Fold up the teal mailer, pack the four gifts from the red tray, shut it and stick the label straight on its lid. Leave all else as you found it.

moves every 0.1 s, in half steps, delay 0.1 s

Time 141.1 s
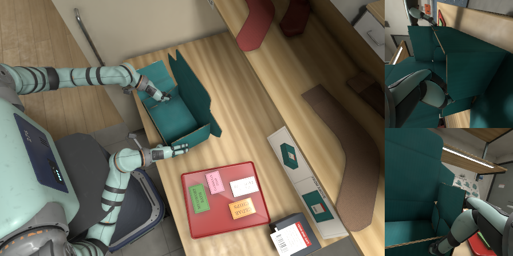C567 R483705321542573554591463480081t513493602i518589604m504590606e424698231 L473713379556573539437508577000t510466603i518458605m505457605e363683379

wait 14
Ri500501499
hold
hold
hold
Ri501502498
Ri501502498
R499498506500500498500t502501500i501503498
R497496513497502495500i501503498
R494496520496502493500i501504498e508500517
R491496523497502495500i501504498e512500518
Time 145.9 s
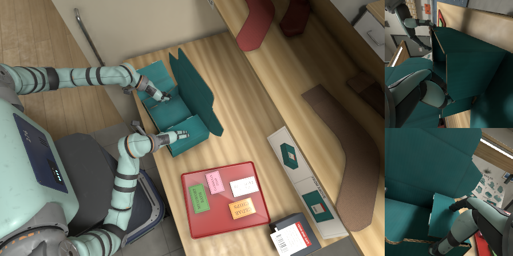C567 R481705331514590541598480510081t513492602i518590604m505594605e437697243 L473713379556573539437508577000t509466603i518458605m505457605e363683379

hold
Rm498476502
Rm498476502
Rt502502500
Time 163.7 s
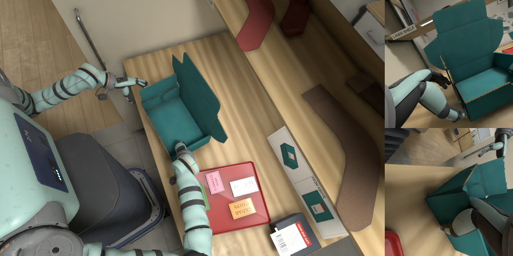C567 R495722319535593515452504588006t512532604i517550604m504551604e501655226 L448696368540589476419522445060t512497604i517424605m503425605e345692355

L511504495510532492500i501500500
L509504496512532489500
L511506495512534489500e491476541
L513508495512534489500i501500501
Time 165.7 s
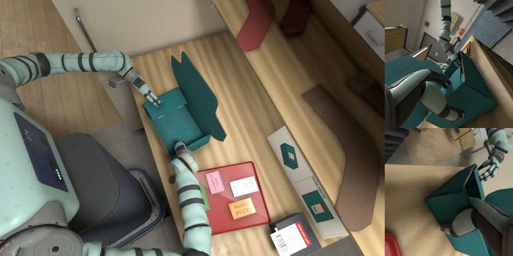C567 R495722319536593513453506588006t512531604i517549604m504551604e501655226 L459707370540590484438539568061t512497604i519424605m504424605e358673388

L516508500523526503500t500497500m499503500
L514508497517516502500t501494500i500504500m499502500
L509510494t501491500i500506500m500502500
L508510492504500501500t500492500i500507500m500502500
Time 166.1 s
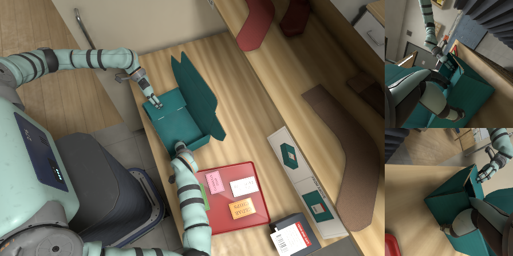C567 R495722319536593513453506588006t512531604i517549604m504551604e501655226 L462709370537593492452527583058t513495604i518424605m503426605e365671391

L508510492506498499500t500494500m500503500
L507512494
L505514495504498501500
L505514497506498501500
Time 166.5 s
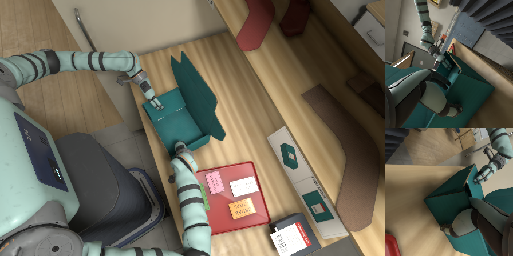C567 R495722319536592512453506588006t512531604i517549604m504551604e501655226 L463712369537593494452525584046t513487604i518429605m503428605e366672390

L505512497t500495500i500506500m500504500
L505512497504498499500i500507500
L504512499504498499500m500504500
L504512499504498499500t501494499i500505500m500503500
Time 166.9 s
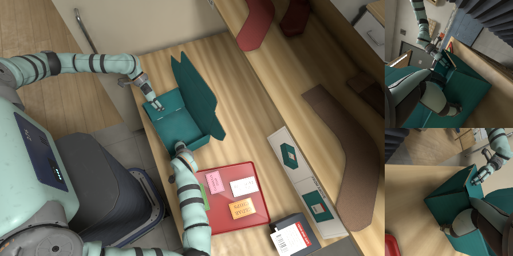C567 R495722319536592512453506588006t512531604i517549604m504551604e501655226 L463714369538593497451522585043t513487604i518432605m503431605e366674389

L504512499506498499500t501493499i500505500m500503500
L504510501508498500500t501492499i500505500m500503500
L503508505511500502500t501491499i500506500m500503500
L502508508511500504500t501491499i500507500m500503500
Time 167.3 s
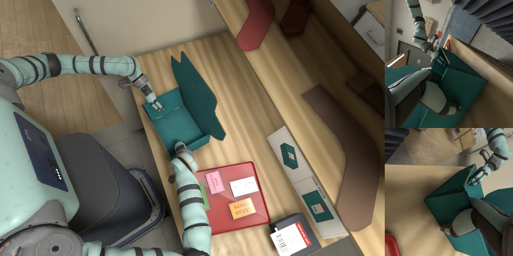C567 R495722319536592512453506588006t512531604i517549604m504551604e501655226 L463717370538592502451519585036t513484604i518435605m503435605e366674388

L502508508513500503500t500491498i500508499m500503499
L502508508513502503500t500491498i500509498m500504499
L502506508511502502500t500492498i500509498m500505499
L501502506t500493499i499509499
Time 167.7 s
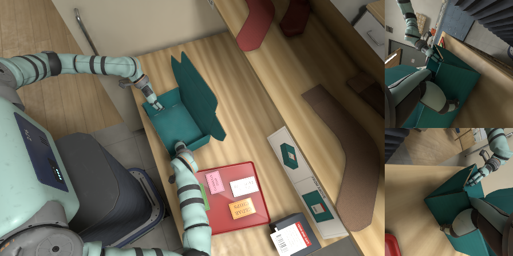C567 R495722319536592513453506588006t512531604i517549604m504551604e501655226 L463718372536593510452510587024t513475603i518440605m503439604e367673389

L501500504500502498500t500493498i499511498m500504499
L501498504495504497500t500492498i499513497m500505499
L501498504493502497500t500491498i500514497m500506499
L501498504493502497500t500490498i500515497
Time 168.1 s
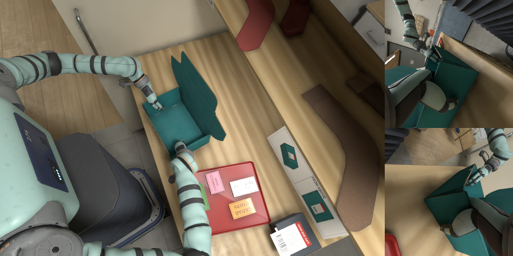C567 R495722319536593513453506588006t512531604i517549604m504551604e501655226 L463719373538592509454510588021t514473602i517439605m503440604e367673389

L501498504495502495500t500489497i500515496m500506498
L501498504495502495500i499516496m500507498
L501496504493502497500t500488496
Lt500487495i499517495
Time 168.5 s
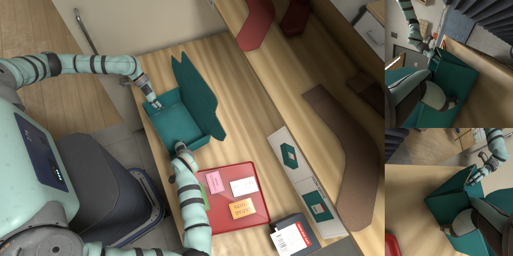C567 R495722319536593513453506588006t512531604i517549604m504551604e501655226 L463718373541591504456516588020t514472603i518440605m503440605e366674388

Lt500486495i499518495m501508497
L500500502i499519494
Lt500485495m501509497
Lt500484494i499520494
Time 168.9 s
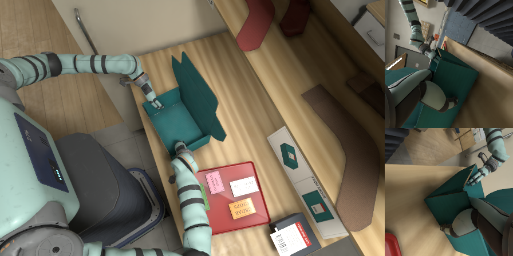C567 R495722319536593513453506588006t512531604i517549604m504551604e501655226 L463718373541591502457517588019t514472603i518440605m504440605e366674388

Lt500488496i500516496m500507498
L500500500505498503500t500496499i500505499m500502499
L502500500511496506500t500501500i500499500m500499500
L504498499514494507500t500502500i500499500m500498500
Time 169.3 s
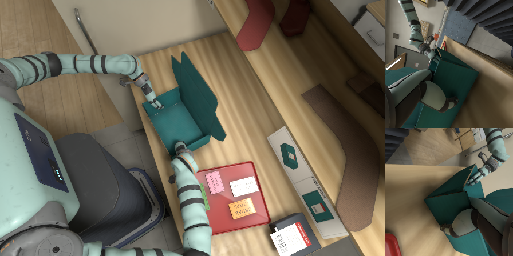C567 R495722319536593513453506588006t512531604i517549604m504551604e501655226 L463718373540591504456516588019t513472603i518440605m504440605e366674389

L503498497512494508500t500502500i500499500
L503500497512494508500
L503500497512494508500
L503498497514494507500
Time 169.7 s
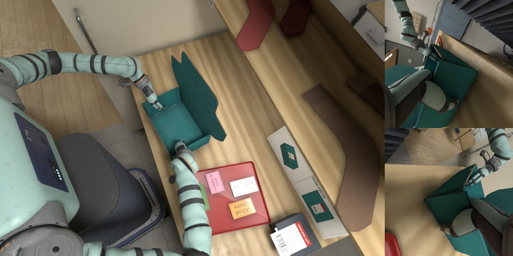C567 R495722319536593513453506588006t512531604i517549604m504551604e501655226 L463719373535593514452505587024t514474603i518436606m504438605e368672390

L503498497512494508500t499502502m500499500
Lt499500502i500501500m500499500
L500498500498500498500m500501500
L500498500495502497500t500497500m500501500
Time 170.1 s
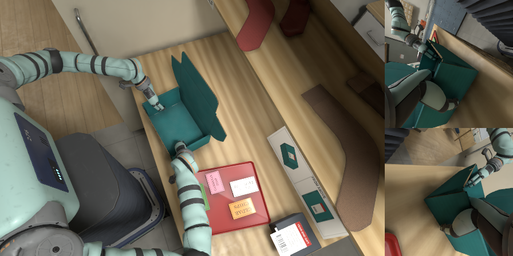C567 R495722319536593513453506588006t512531604i517549604m504551604e501655226 L464719373530593522448496586027t513475604i518436606m503436605e369672391

L500498500495502497500t500495500i500501500m500501500
L500496500493504495500t500495500m500501500
L500496500491504496500t500498500
L500496502491504496500t501488495i500510498m500505499
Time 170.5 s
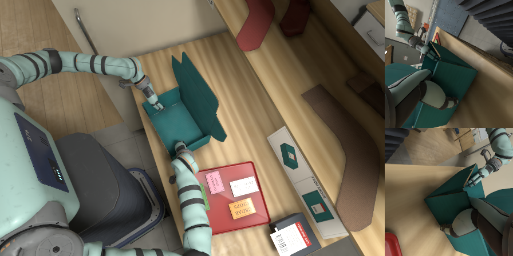C567 R495722319535593513453505588006t512531604i517549604m504551604e501655226 L464718373533593517450502587024t513472605i518435606m503436605e368672391

L500496502492504493500t503475488i499520495m500510497
L500496500492504493500t505466480i499527491m500515495
L500496500490504494500
L500496500490506494500
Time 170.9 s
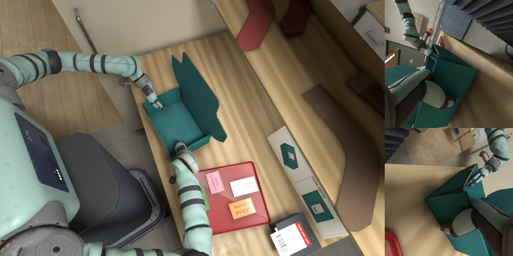C567 R495722319535593514453505588006t512531604i517549604m504551604e501655226 L464718373537592511453509588019t513470604i517438605m503438605e367672390

L500494500490506494500i500522492
Lt504467480
hold
hold
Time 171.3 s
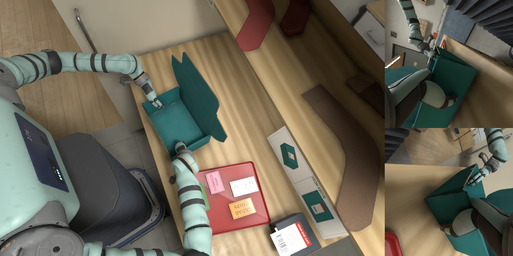C567 R495722319535593514453505588006t512531604i517549604m504551604e501655226 L464718374539592505455515588015t514469604i517441605m503442604e367673390

hold
hold
L497496495
hold
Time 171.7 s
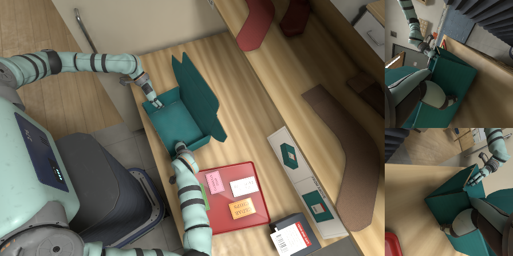C567 R495722319535593514453505588006t512531604i517549604m504551604e501655226 L464718374539592505455514588014t514469604i518442605m503442604e367672390

hold
hold
hold
L499496496502500498500t501482492i500510497m500504498
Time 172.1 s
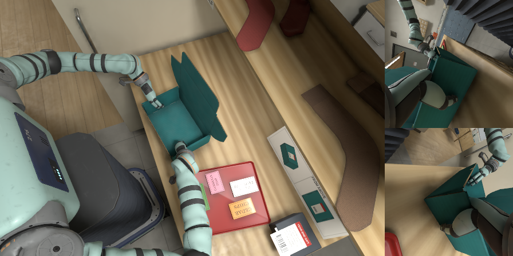C567 R495722319535593514453505588006t512531604i517549604m504551604e501655226 L463718374539592505455514588014t514469604i518442605m503443604e366672390

L499496494504498501500t500499500i500499500m500500501
L499496494504496501500t500501500m500499500
L499496494507496503500t500501500i500498500m500498500
L499494494514494507500t500501499i500498500m500498499
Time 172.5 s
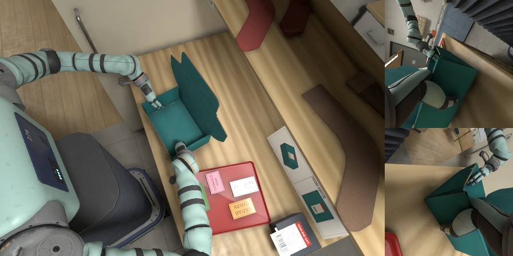C567 R495722319535593514452505588006t512531604i517549604m504551604e501655226 L463717373537592508453511587018t513472604i518441605m503441605e366672390

L501492494519492510500t499501500i500498501m501502501
L503494495t499502500
Lm500499500
Lt501487496i500509498m500503499
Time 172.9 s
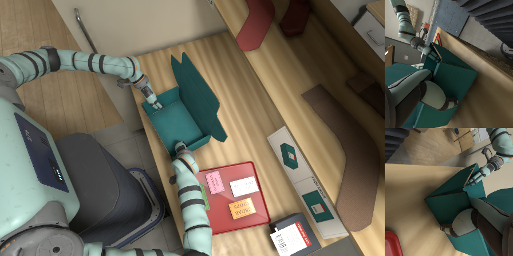C567 R495722319535593514452505588006t512531604i517549604m504551604e501655226 L463716373532593518449501586021t513473604i518438606m504441606e367670392

L500498500498502498500t503474489i499518495m500508497
L500498500495502497500t505466481i499524491m500512495
L500498500493504495500t505469483m500511496
L500498498490504494500t505469482i500521492m500511496
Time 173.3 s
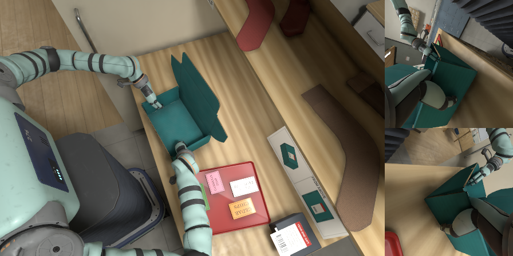C567 R495722319535593514452505588006t512531604i517549604m504551604e501655226 L462716373534593516450504587011t513468603i517444604m503444604e367670392

L502496498490504494500m501508498
L500496498490506492500t505469482i500516494m501506498
L500496498490506492500i499514494
L501496496492504493500
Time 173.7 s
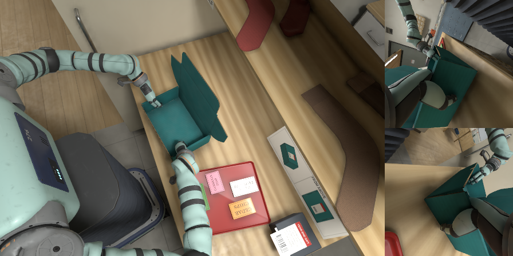C567 R495722319535593514452505588006t512531604i517549604m504551604e501655226 L462717373538592508453511588005t513467603i517449603m504448603e366671391

hold
hold
R502514498i500498499 L503504493502500502500t503473485i501511496m500503499
R502516498502498498500t501506498 L503514493507498505500t502480490i501506498m499500500
